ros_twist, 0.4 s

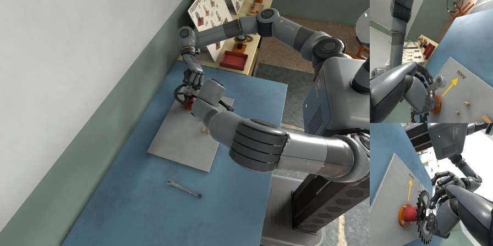R 580 -162 939, 22 58 -78, -78 59 21, 2, tips 17 32 107, 25 58 109, 6 44 69, -13 41 61. L 488 -105 940, 32 -14 -94, 19 98 -8, 4, tips 17 -32 108, 25 -59 109, 6 -45 63, -14 -43 56. Camera 402 590 1682, 16 -59 -79, -97 -23 -3

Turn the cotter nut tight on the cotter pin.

right_twist: {linear: {x: 0.000, y: -0.003, z: 0.001}, angular: {x: -0.37, y: -0.86, z: 0.00}}
right_gripper: {position: 0.002}
right_thumb: {thumb_x: 0.001, thumb_y: 0.004, thumb_z: 0.000}
right_index: {index_x: 0.001, index_y: 0.004, index_z: 0.000}
right_middle: {middle_x: 0.000, middle_y: 0.000, middle_z: 0.010}
right_ring: {ring_x: 0.000, ring_y: 0.000, ring_z: 0.010}
left_twist: {linear: {x: 0.000, y: 0.000, z: 0.000}, angular: {x: 0.00, y: 0.00, z: 0.00}}
left_gripper: {position: 0.000}
left_thumb: {thumb_x: 0.000, thumb_y: 0.000, thumb_z: 0.000}
left_index: {index_x: 0.000, index_y: 0.000, index_z: 0.000}
left_middle: {middle_x: 0.000, middle_y: 0.000, middle_z: 0.000}
left_ring: {ring_x: 0.000, ring_y: 0.000, ring_z: 0.000}
